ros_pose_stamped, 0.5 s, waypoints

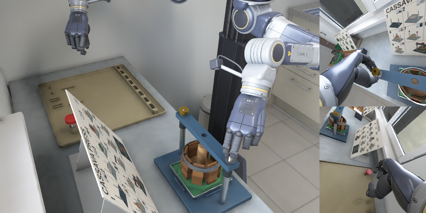R 574 -100 274, 0 0 -100, 52 85 0, 20, tips 16 23 106, 17 71 108, 6 43 74, -10 41 66, -21 39 60. L 443 528 235, 1 0 -100, -84 -54 -1, 19, tips 16 -28 124, 24 -64 125, 7 -60 125, -10 -43 56, -22 -42 51. Base. Camera 860 855 725, -43 -68 -59, -84 54 -1
right_pose: {position: {x: 0.5741, y: -0.1005, z: 0.2739}, orientation: {x: 0.272, y: 0.962, z: -0.001, w: 0.001}}
right_gripper: {position: 0.0196}
right_thumb: {thumb_x: 0.0164, thumb_y: 0.0226, thumb_z: 0.1065}
right_index: {index_x: 0.0167, index_y: 0.0712, index_z: 0.1081}
right_middle: {middle_x: 0.0063, middle_y: 0.0432, middle_z: 0.0741}
right_ring: {ring_x: -0.0098, ring_y: 0.0406, ring_z: 0.0658}
right_little: {little_x: -0.0210, little_y: 0.0393, little_z: 0.0598}
left_pose: {position: {x: 0.4434, y: 0.5277, z: 0.2353}, orientation: {x: -0.879, y: 0.477, z: -0.004, w: 0.001}}
left_gripper: {position: 0.0191}
left_thumb: {thumb_x: 0.0156, thumb_y: -0.0279, thumb_z: 0.1240}
left_index: {index_x: 0.0235, index_y: -0.0642, index_z: 0.1253}
left_middle: {middle_x: 0.0065, middle_y: -0.0597, middle_z: 0.1251}
left_ring: {ring_x: -0.0100, ring_y: -0.0431, ring_z: 0.0559}
left_little: {little_x: -0.0219, little_y: -0.0421, little_z: 0.0508}
base: {forward: 0.0000, left: 0.0000, turn_left: 0.000}

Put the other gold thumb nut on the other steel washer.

right_pose: {position: {x: 0.5740, y: -0.1003, z: 0.2739}, orientation: {x: 0.272, y: 0.962, z: -0.001, w: 0.000}}
right_gripper: {position: 0.0200}
right_thumb: {thumb_x: 0.0164, thumb_y: 0.0225, thumb_z: 0.1065}
right_index: {index_x: 0.0166, index_y: 0.0711, index_z: 0.1081}
right_middle: {middle_x: 0.0063, middle_y: 0.0432, middle_z: 0.0742}
right_ring: {ring_x: -0.0098, ring_y: 0.0406, ring_z: 0.0654}
right_little: {little_x: -0.0216, little_y: 0.0393, little_z: 0.0594}
left_pose: {position: {x: 0.4424, y: 0.5306, z: 0.2213}, orientation: {x: -0.879, y: 0.477, z: -0.017, w: 0.006}}
left_gripper: {position: 0.0041}
left_thumb: {thumb_x: 0.0177, thumb_y: -0.0481, thumb_z: 0.1179}
left_index: {index_x: 0.0217, index_y: -0.0523, index_z: 0.1214}
left_middle: {middle_x: 0.0059, middle_y: -0.0500, middle_z: 0.1209}
left_ring: {ring_x: -0.0102, ring_y: -0.0433, ring_z: 0.0557}
left_little: {little_x: -0.0216, little_y: -0.0421, little_z: 0.0508}
base: {forward: -0.0001, left: 0.0000, turn_left: 0.000}
